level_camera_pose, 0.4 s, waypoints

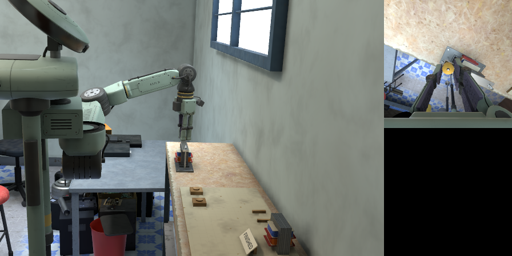R -13 423 1665, 0 100 0, 52 0 -85, 24. Base. Camera 531, 1 23 97, 100 -5 0
R497606666500600500552500415024 B500500500

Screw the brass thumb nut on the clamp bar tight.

R497606666500600500578500438032
